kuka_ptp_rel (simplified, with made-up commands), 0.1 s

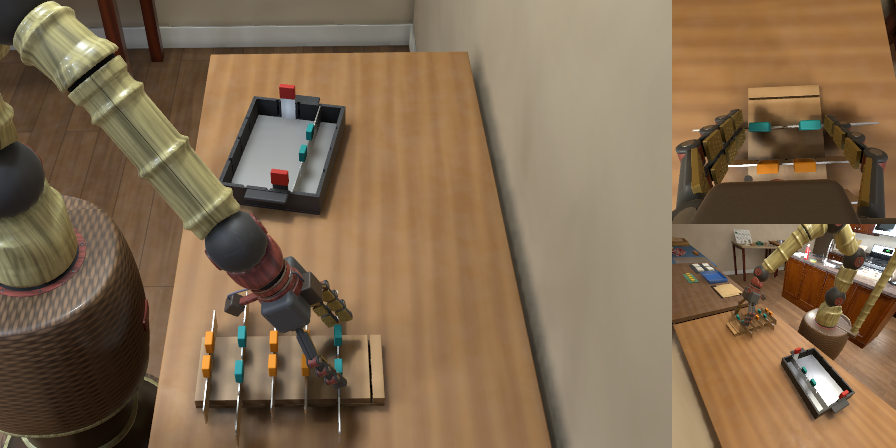R joints 35 -6 45 96 38 24 -64, 554 -279 67, 48 -3 -88, -7 -100 0, 107. Torso joints 136. Camera 499 -1036 1121, 5 70 -72, 100 -8 -1

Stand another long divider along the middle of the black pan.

PTP_REL {A1 0.00, A2 -0.18, A3 0.08, A4 0.05, A5 0.19, A6 -0.08, A7 -0.17}
GRIP(77.1)
